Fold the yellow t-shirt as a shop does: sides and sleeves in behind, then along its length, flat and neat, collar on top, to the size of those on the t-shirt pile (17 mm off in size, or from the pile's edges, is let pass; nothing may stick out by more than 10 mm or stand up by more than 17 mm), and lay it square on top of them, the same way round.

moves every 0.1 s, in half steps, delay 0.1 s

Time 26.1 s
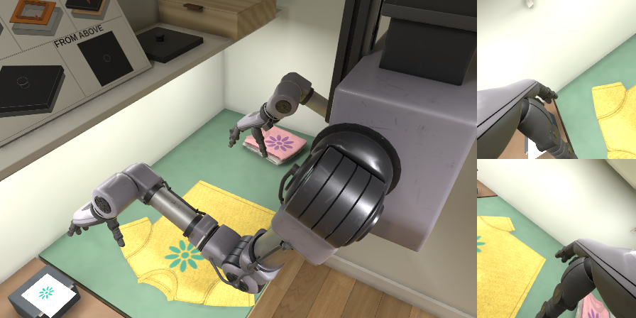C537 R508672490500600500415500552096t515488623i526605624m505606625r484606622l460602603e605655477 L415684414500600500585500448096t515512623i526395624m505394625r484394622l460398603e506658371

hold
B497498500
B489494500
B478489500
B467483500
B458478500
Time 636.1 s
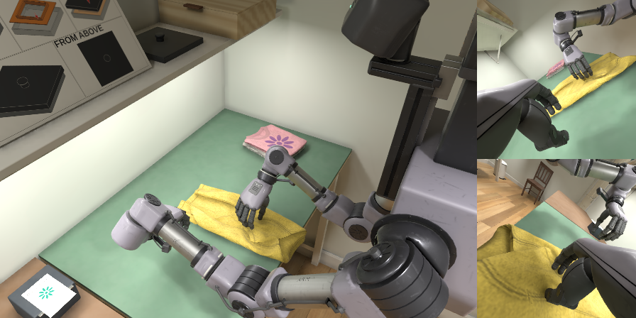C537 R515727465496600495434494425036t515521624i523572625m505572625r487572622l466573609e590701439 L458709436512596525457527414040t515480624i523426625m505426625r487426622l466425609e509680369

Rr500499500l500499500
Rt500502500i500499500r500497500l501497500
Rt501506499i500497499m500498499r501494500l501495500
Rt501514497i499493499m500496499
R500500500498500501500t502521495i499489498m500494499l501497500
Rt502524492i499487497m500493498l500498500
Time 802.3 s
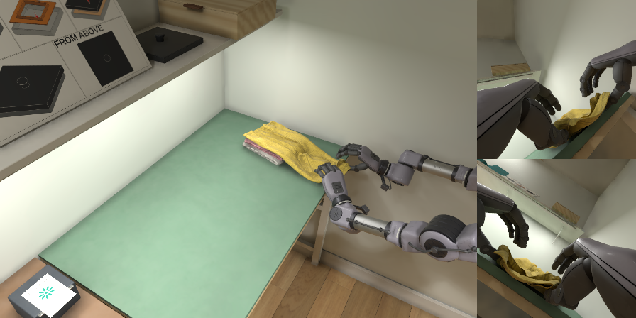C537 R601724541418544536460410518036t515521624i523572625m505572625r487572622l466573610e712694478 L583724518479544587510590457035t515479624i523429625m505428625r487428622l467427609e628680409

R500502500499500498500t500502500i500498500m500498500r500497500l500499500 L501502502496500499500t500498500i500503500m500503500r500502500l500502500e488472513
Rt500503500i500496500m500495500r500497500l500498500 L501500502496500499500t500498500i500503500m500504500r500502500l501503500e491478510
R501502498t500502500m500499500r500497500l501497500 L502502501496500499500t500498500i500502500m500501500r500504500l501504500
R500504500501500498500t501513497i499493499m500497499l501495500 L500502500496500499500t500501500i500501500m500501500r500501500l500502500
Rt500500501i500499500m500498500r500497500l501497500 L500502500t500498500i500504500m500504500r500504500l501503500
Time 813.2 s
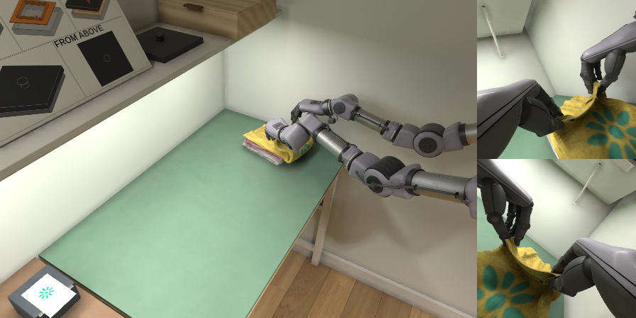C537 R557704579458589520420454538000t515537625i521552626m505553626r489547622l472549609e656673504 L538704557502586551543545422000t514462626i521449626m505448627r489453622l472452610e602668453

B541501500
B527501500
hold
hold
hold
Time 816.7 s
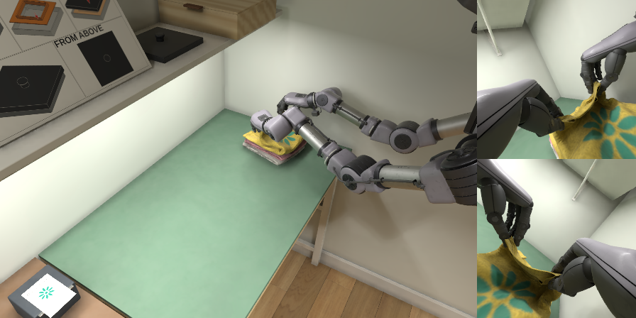C537 R546703590458589520420453538000t515537625i521552626m505553626r489547622l472549609e642677514 L527703567502586551543545422000t514462626i521449626m505448627r489453622l472452610e590677464

R504500474500496500500 L509500471500496500500 B513506490
R505502476500496500500 L508500473 B512505491
R506500479 L507500477500498500500 B511505492
R503500482500498500500 L506500481 B509504493
R502500488 L504500487500498500500 B506503495
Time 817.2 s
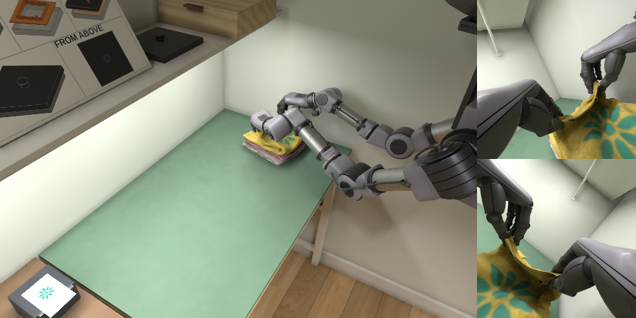C537 R546703590458588521420453538000t515537625i521552626m505553626r489547622l472549609e639682512 L527703567502586551543546422000t514462626i521449626m505448627r489453622l472452610e590684465

R502500494498498499500 B503501498
L502502499
L501502498
R500500500
hold
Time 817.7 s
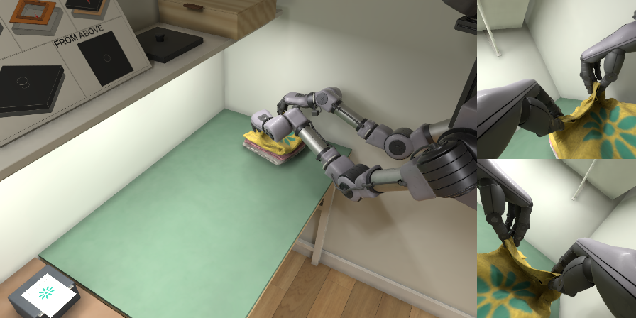C537 R546703590458589520420454538000t515537625i521552626m505553626r489547622l472549609e638683512 L527703567502586551543546422000t514462626i521449626m505448627r489453622l472452610e590686466

hold
L499500502
R498502501 L498500501
R495502503499500498500 L494502505498500499500
R494502505 L492504506496500499500
R491504508499502496500 L489502509496500499500
R491506508499502496500 L487506509497500497500
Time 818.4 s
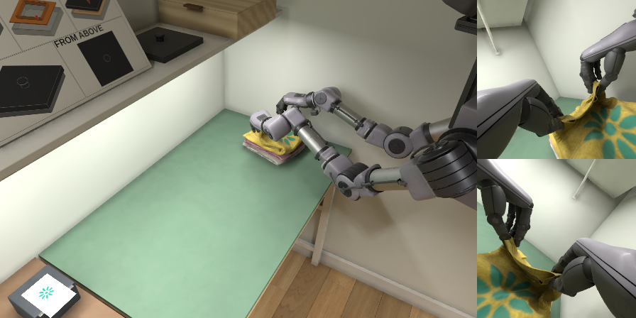C537 R545704590459589519420455539000t515537625i521552626m505553626r489547622l472549609e637682513 L526704568502587550543544421000t514462626i521449626m505448627r489453622l472452610e589685466

R489506509497500495500 L486508512495500496500
R489508509497500495500 L486508512495500496500
R488508511498502493500 L486508512494500498500
R489510509498502493500 L486508511494500498500
R488508507497502495500 L486508511495500496500
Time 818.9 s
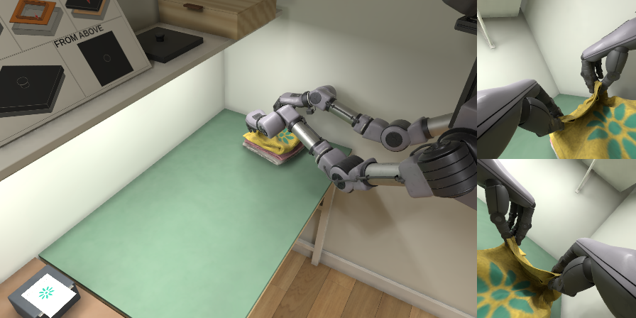C537 R543706593464591518418460541000t515537625i521552626m505553626r489547622l472549609e635677517 L523706571505589546544540419000t514462626i521449626m505448627r489453622l472452610e584680469

R489508509497502495500 L486510511493500496500
R489510509496500493500 L486508511493500496500
R491510510496500493500 L488508511495500496500
R491510508498502493500 L491510510495500496500
R492510506498502493500 L491510508493502496500
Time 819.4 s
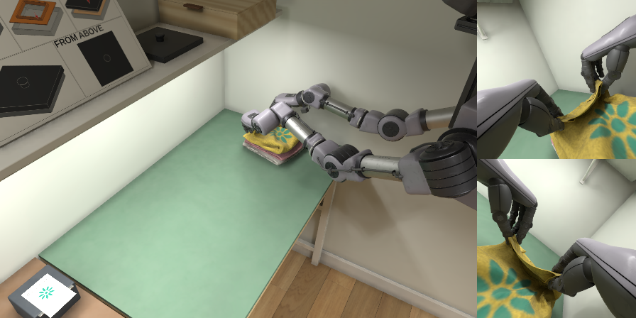C537 R540708595469594515416466543000t515537625i521552626m505553626r489547622l472549609e632669521 L519708574508591541545533417000t514462626i521449626m505448627r489453622l472452610e578672472

R493508504497502495500 L492508506
R494504505 L493504504496500499500
R498504501499500498500 L498504501
R499504502 L499502502
hold
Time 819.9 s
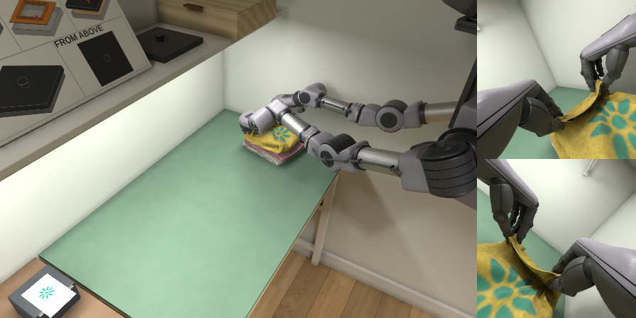C537 R538711596473595514415470544000t515537625i521552626m505553626r489547622l472549609e629662524 L518710575511592537545529415000t514462625i521449626m505448627r489453622l472452610e574665475

hold
R501502498
hold
hold
hold
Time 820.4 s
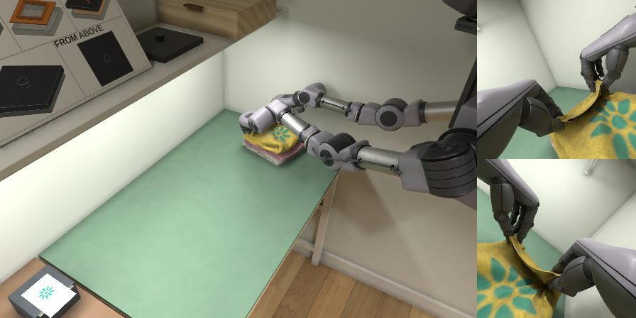C537 R538711596474595514415470544000t515537625i521552626m505553626r489547622l472549609e629662524 L518711575510592537545529415000t514462625i521449626m505448627r489453622l472452610e574664475

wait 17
R500500500499500498500 L500502500499500498500
R501500498 L501502498
R503500497499500498500 L503500497496500499500
R506504495499500496500 L506502495496502499500
R506504493497500495500 L507502496496502499500
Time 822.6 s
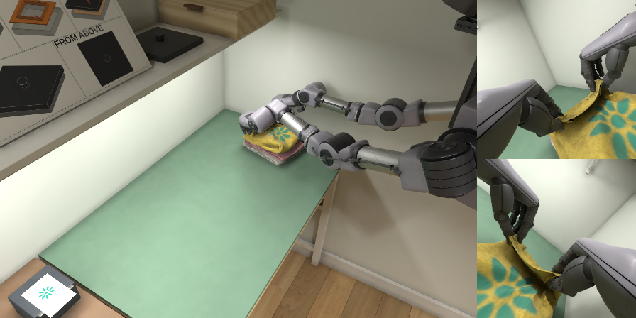C537 R539711596475596513415472544000t515537625i521552626m505553626r489547622l472549609e629662524 L518711575512593535545527415000t514462626i521449626m505448627r489453622l472452610e574664475

R506500493497500495500 L504502495494502498500
R506502493497500495500 L506502495495502496500
R506502495 L506502495495500496500
R503502497499500498500 L506502495
R503502497499500498500
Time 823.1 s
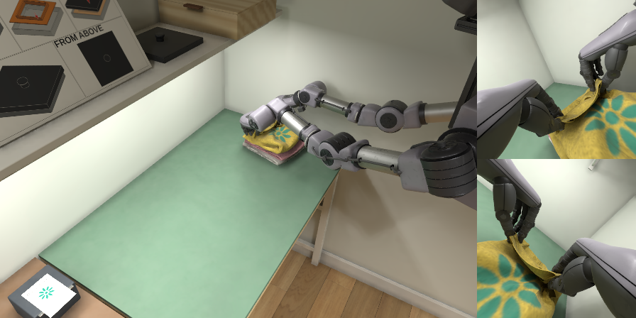C537 R540711594479597511414476545000t515537625i521552626m505553626r489547622l472549609e629663523 L520711574514594531545522413000t514462626i521449626m505448627r489453622l472452610e574664475

hold
hold
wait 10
R500502500 L500500500
R497502503 L498500501
R494500505501500502500 L494500505502500501500
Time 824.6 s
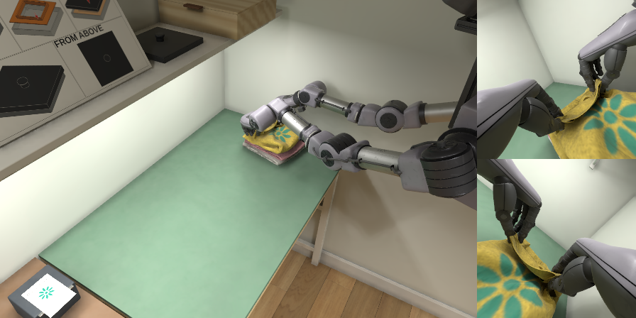C537 R541712594480597510414477545000t515537625i521552626m505553626r489547622l472549609e629663523 L520711573514594531545522413000t514462625i521449626m505448627r489453622l472452610e575664475

R494498507 L492502506
R494502507501500502500 L492502506501500502500
R491500508501500502500 L492498506503498503500
R491498508 L494498505
R494500505501500502500t504535484 L497502503502500501500t505466484
